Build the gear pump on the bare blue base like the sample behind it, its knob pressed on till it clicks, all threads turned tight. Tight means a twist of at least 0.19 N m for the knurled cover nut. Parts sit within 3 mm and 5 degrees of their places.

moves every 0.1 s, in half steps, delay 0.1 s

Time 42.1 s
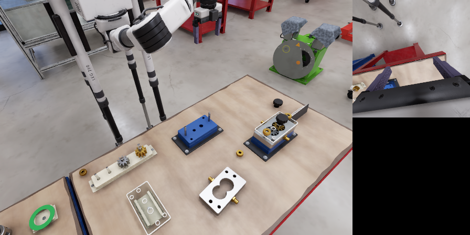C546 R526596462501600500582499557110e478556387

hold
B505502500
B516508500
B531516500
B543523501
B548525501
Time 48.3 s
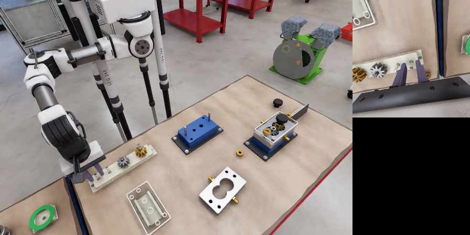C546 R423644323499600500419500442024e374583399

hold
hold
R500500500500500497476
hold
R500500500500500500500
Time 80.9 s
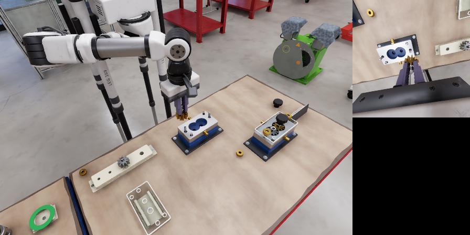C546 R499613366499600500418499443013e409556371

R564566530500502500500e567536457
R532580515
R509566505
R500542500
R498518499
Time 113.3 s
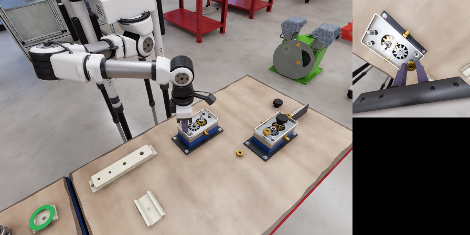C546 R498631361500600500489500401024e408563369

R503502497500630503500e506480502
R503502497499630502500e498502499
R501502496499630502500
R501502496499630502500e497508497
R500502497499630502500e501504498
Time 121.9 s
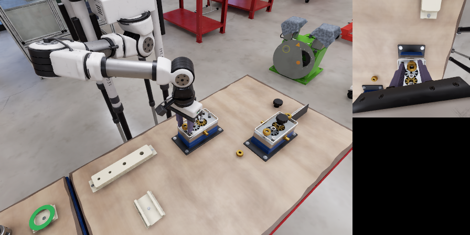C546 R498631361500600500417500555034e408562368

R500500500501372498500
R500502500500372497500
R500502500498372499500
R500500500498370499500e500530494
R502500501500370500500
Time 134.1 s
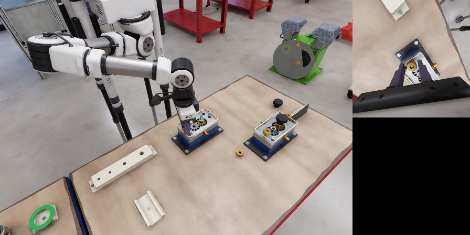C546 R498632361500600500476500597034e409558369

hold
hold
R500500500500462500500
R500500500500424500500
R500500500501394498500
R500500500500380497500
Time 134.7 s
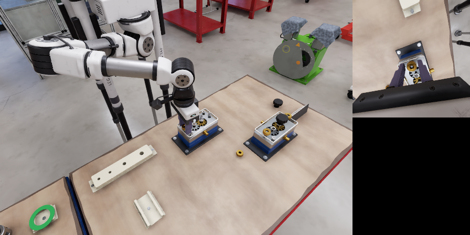C546 R498632361500600500446500584034e409560369

R500500500500372497500e494540492
R500500500498370499500
R502500501500372500500
R500500500500372500500
R500500500500372500500
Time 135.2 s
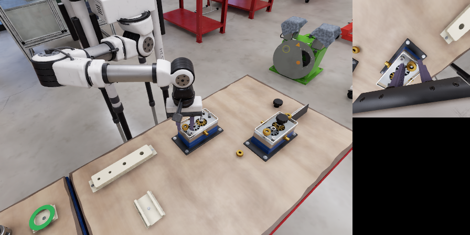C546 R498632361500600500401500489034e408568367

R500502500500370497500
R500500500500370497500
R500500500501374498500e498530496
R500500500500384500500
R500502500500402500466
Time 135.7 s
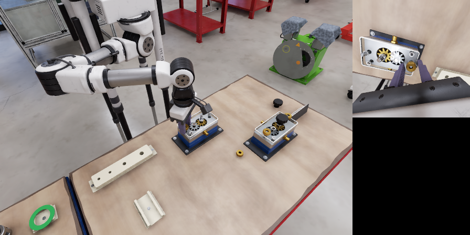C546 R498632361500600500465500406034e407575366

R500500500498438499500
hold
R500500500500496500500
hold
hold
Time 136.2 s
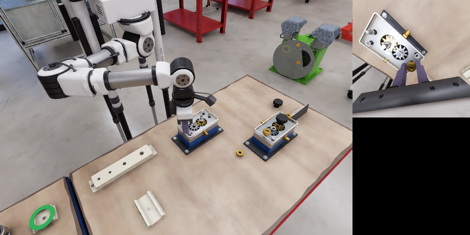C546 R498632361500600500502500400024e407577366

R500500497500508500500
R500500497500546500500
R500500497500588500500
R500500497502612501500e500480503
R500500500502618501500
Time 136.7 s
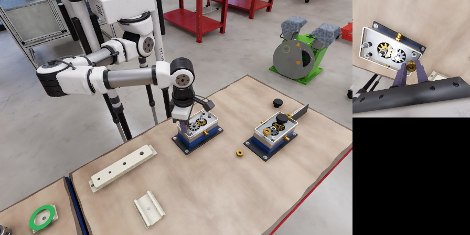C546 R498632361500600500464500407024e407576366

R500500500500618503500e502480501
R500500500500618503500
R500500500500616503500
R500500500499616502500
R500500500499616502500
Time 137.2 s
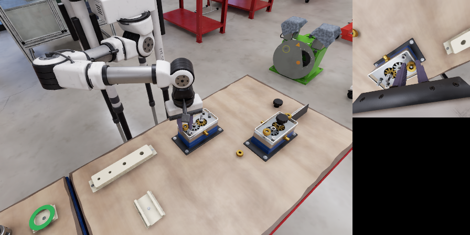C546 R498632361500600500402500482024e407570367

R500500500500614503500e505474504
R503500500500600503500
R503500500500584503500
R503500500502566501500
R503500500500552500500
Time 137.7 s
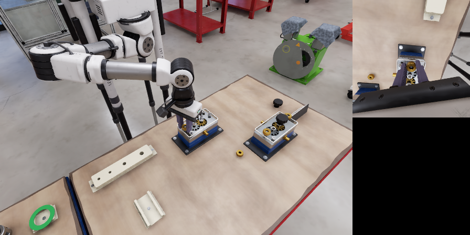C546 R498632361500600500422500563024e408564368

R503500500500540500500
R501500498500530500500e503498500
R501500498500518500500
hold
hold
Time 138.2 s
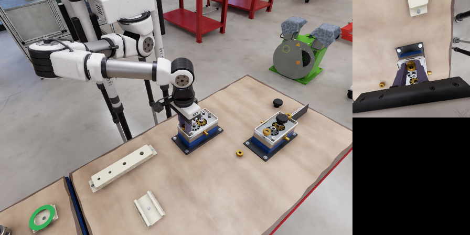C546 R498632361500600500441500581024e408562369

R501500498500502500512
hold
hold
hold
hold
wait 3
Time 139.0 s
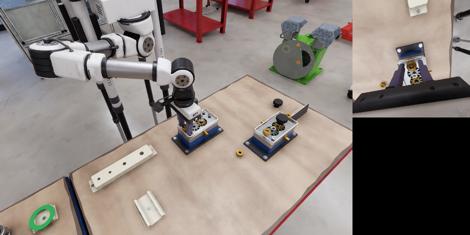C546 R498632361500600500442500581036e408562368

R500496500500498500500
R501474498500494500500
R508454497500488500500
R533454489500470500500
R560472480500448500507
R573496474500434500500
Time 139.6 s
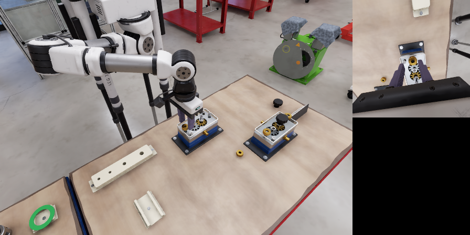C546 R501625360500600500434500575036e411559368

R573516474500428500500
R568524477498428499500
R564526479498426499500
R561526479498426499500
R561526479500426500500
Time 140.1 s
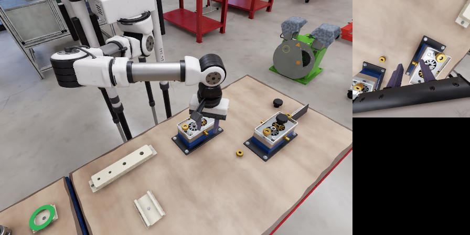C546 R519628354500600500403500523043e428565359

R561528479500428500500
R562528477500428497500
R565532477500426497500
R565536477498428499500
R562544480500432500500
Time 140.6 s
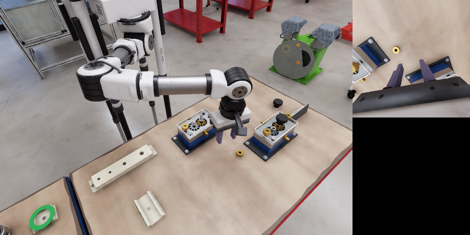C546 R534635348500600500408500460043e444573354

R553548482498442499500
R533542489498464499500
R515532495498486499500
hold
R500506500
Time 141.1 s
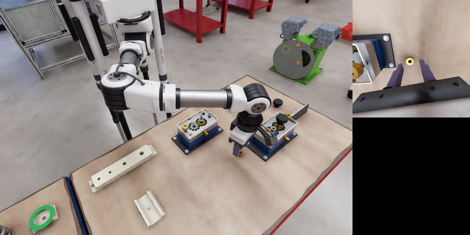C546 R545645345500600500431500427043e455580353

hold
hold
hold
R504514501e503514500
R506526502
R505532504
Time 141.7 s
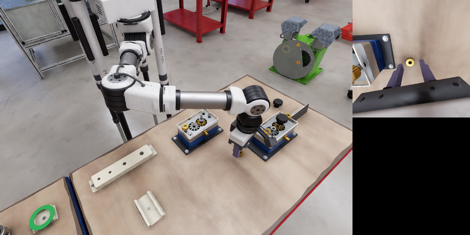C546 R545647345500600499431500428043e455581353

R502522501
R499514502
hold
hold
R500500500500500500460
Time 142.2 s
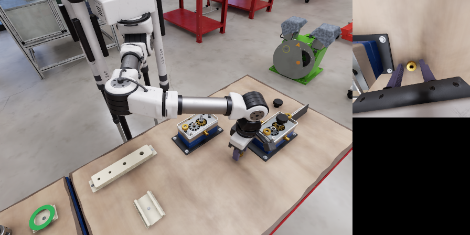C546 R546652345500600499431500428043e456584353

R500500500500500500460
R500500500500500500460
R500500500500500500466
hold
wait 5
R499472502500490500500
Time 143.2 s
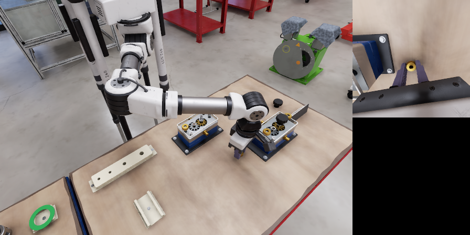C546 R546652345500600499431500428024e456584353

R495444506500478500500
R484422521500458500500
R474418536500442500500
R464428548500432500500
R457444555502428501500
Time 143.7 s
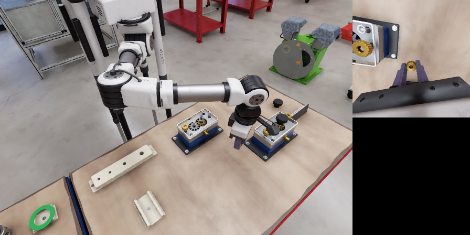C546 R543639349500600499452499412024e452577353

R452460561502428501500
R451468566502428501500
R448470572503428500500
R447472573503428500500
R445478572500438500500
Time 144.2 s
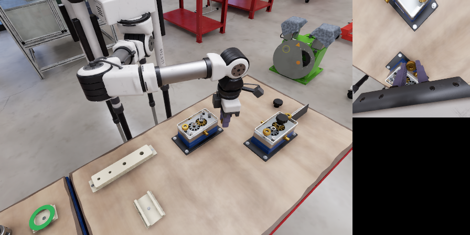C546 R531628365500600499513499401024e441572355

R451488566500450500500
R468504543502472501500
R486518519
R498518506e500516497
R500508503500500500500
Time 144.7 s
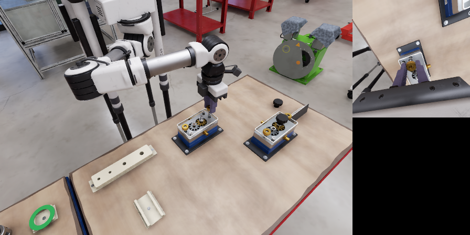C546 R522626378500600500547500412024e434573356

R500500500
hold
hold
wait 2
R500502500
R500506500
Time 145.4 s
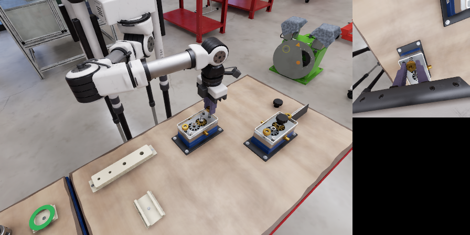C546 R522627378500600500547500412024e434574356

R502508501
R502510501
R500510500
R500510500
R500508500
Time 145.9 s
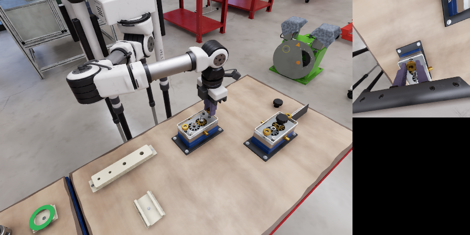C546 R522630378500600499547500412024e434575355

R500510500
R500510500
R501510498
R501508498
hold
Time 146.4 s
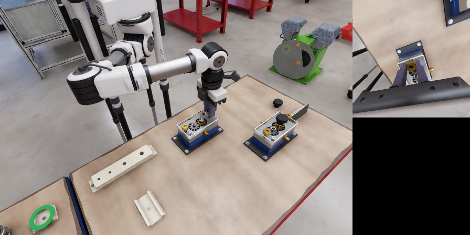C546 R522631378500600499548500412024e434576355

hold
R501508498500544500500
R501508498500590500500
R501508498500618500500
R501506498500626500500
R501506498500630500500e499478504
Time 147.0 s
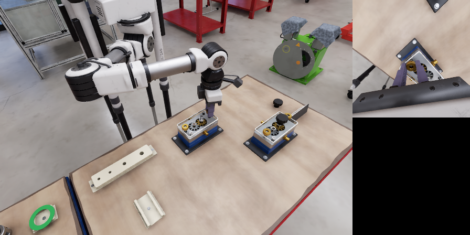C546 R522631378500600500500500400024e434573356

R501506498500630500500
R501506498499630502500
R503506497499630502500
R501504496500632500500
R501504496500632500500e501472508
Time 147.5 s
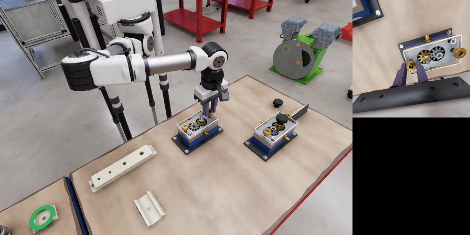C546 R522631379500600500410500456024e434565357

R500504497499630502500
R500504497499630502500
R500504497500624503500
R500502497500612503510
R500502497500572503500
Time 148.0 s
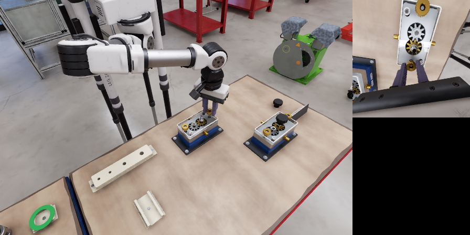C546 R522631379501600500420501560024e434557360

R500502497499532502500
hold
hold
R500500500
hold
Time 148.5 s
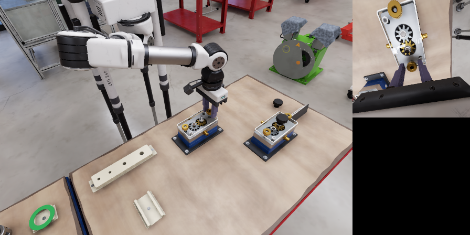C546 R522631378500600499444501583034e435553361

hold
R500500500500456500500e497522492
R500500500501410498500
R500502500501380498500
R500500500500374500500
R500500500500372500500
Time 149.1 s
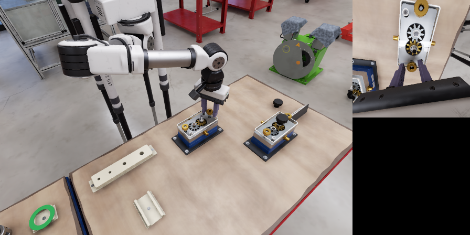C546 R522631378501600500411501546034e434559359

R500500500500372500500
R500500500500372500500
R500500500500370500500
R500500500501370498500e499540492
R500500500501372498500
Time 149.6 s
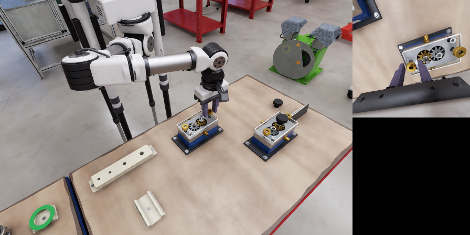C546 R522631378500600500420500440034e434567357

R500500500500372500500
R500502500500372500500
R500500500500370500500
R500500500501370498500
R500500500501372498500
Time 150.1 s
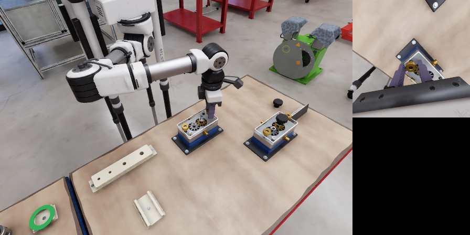C546 R522631378500600500519500402034e434575356

R500502500500372500500
R500500500500372500500
R500500500501370498500
R500500500501370498500
R500500500500370500500
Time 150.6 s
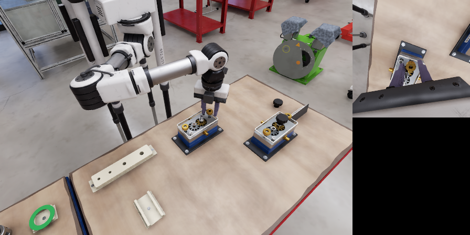C546 R522631378500600500597500475034e434580355

R500500500500372500500e507522498
R500500500500372500500
R500500500500372500500
R500500500500372500500
R500500500500376500500
